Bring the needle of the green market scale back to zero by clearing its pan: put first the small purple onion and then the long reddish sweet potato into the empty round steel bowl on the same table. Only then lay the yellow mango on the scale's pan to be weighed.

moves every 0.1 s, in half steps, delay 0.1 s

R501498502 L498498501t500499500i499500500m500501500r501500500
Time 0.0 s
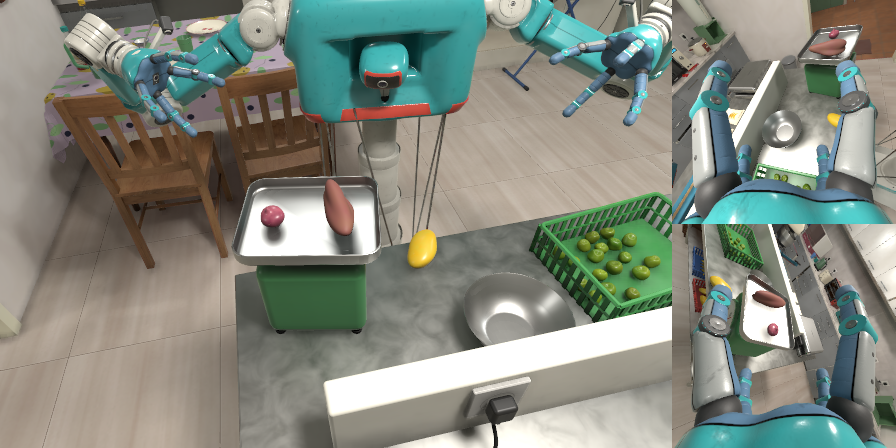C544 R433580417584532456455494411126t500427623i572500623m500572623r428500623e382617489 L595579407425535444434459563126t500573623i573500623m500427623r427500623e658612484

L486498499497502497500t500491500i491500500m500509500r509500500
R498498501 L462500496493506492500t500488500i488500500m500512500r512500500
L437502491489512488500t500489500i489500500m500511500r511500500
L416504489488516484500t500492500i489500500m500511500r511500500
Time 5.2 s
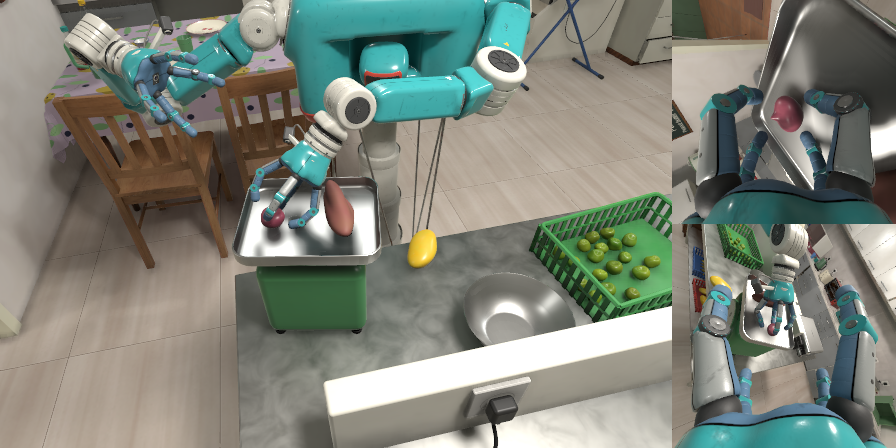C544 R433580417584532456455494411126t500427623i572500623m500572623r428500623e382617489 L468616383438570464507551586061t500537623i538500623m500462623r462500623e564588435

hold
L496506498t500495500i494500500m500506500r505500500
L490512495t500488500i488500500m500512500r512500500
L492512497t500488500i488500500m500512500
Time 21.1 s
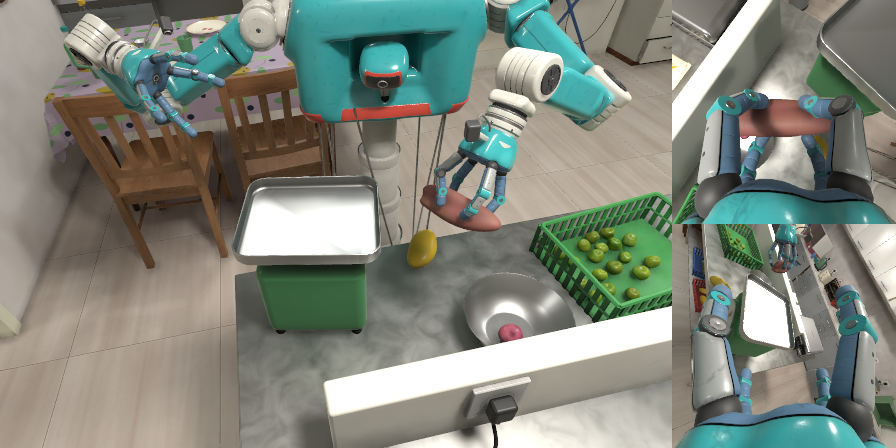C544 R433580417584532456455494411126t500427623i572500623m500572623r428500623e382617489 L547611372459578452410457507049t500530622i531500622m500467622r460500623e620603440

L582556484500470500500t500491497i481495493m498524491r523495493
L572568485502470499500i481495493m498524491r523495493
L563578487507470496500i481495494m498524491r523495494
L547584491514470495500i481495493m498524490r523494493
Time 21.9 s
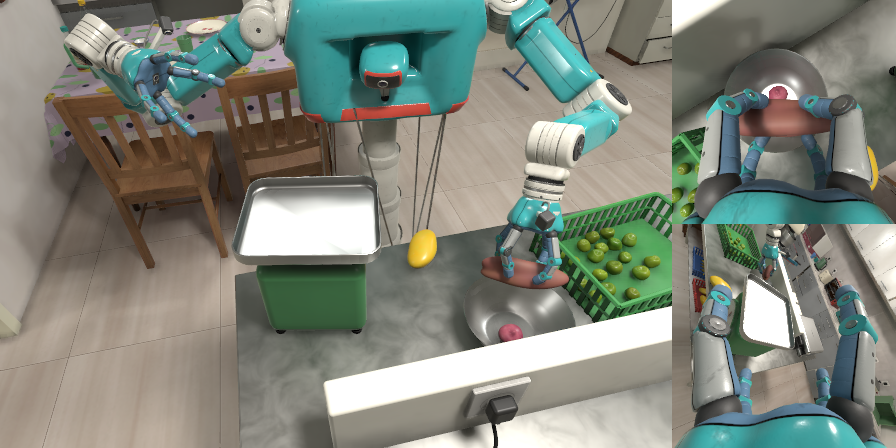C544 R433580417584532456455494411126t500427623i572500623m500572623r428500623e382617489 L572645366486588454415466460049t500530622i531500622m500468622r460500623e622614446

L500566500524480495500i481495494m498524491r523494493
L498558501522484494500i481495493m498524490r523494493
L498550501516488497500i481495493m498524490r523494493
L498542501507492499500i481495493m498524490r523494493
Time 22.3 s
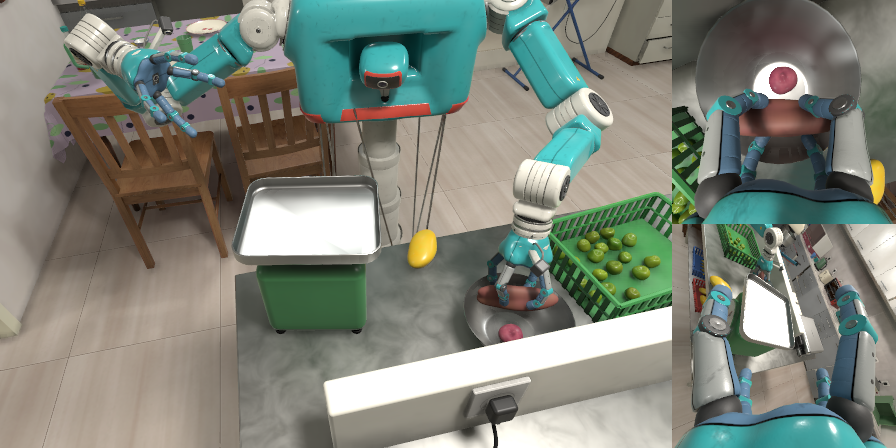C544 R433580417584532456455494411126t500427623i572500623m500572623r428500623e382617489 L573661366496595469421478443049t500530622i531500622m500468622r461500622e613616443

L500534503503498500500i481495494m498524491r523494493
L500520503t500491497i481495494m498524491r523494493
Li481495494m498524491r523494493
Li481494493m498524490r523494493
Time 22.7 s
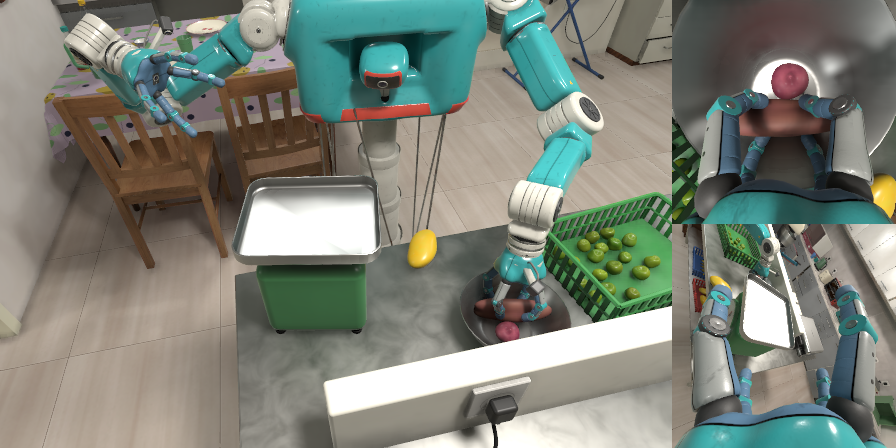C544 R433580417584532456455494411126t500427623i572500623m500572623r428500623e382617489 L573668366496596472422479441049t500530622i531500623m500468622r461500622e612617443

Li481494493m498524491r523494493
L500498503t500492498i484495495m498521493r520495495
L500500503t500497499i493498499m499509498r508498499
L500502503t500501500i501500500m500499500r499500500
Lt500502500i502500500m500498500r498500500
Lt500503500i503500500m500497500r496500500
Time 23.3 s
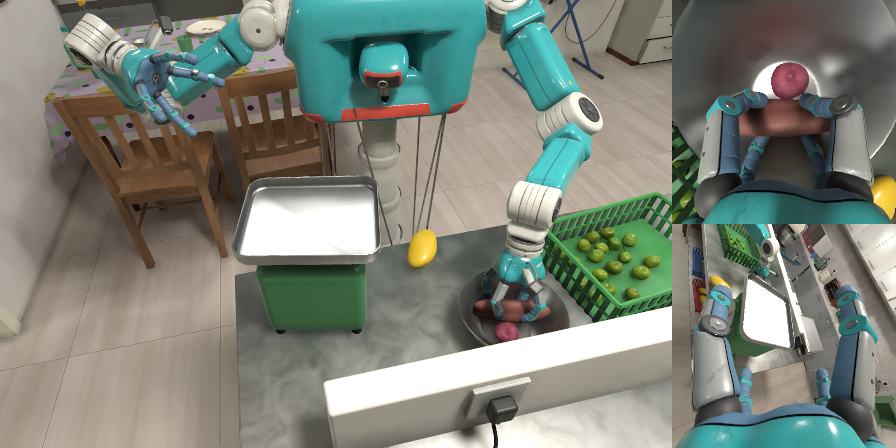C544 R433580417584532456455494411126t500427623i572500623m500572623r428500623e382617489 L573668366496596471422479441052t500532622i533500623m500466623r460500622e612617444

Lt500504500i503500500m500497500r496500500
L501500502t500513500i513500500m500489500r489500500
Lt500515500i515500500m500487500r488500500
Lt500510500r488500500
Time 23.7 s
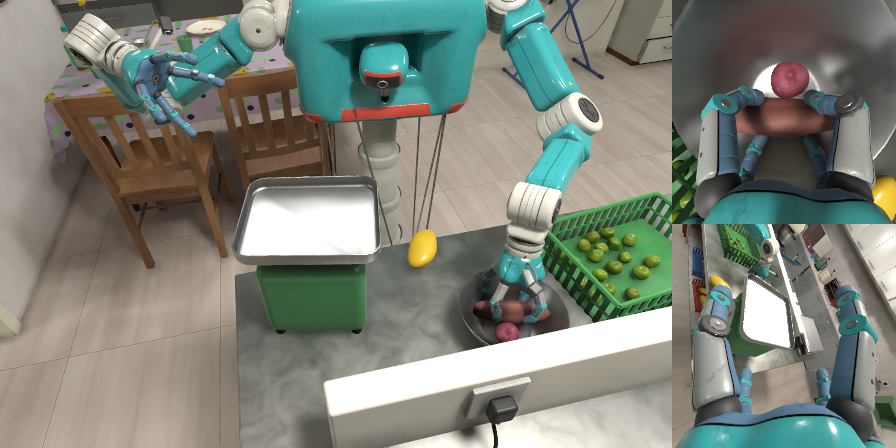C544 R433580417584532456455494411126t500427623i572500623m500572623r428500623e382617489 L573668366496596472422479441071t500543623i542500623m500458623r452500623e611617444

Li505500500m500494500r491500500
Li501500500
Li498500500
Lm500501500
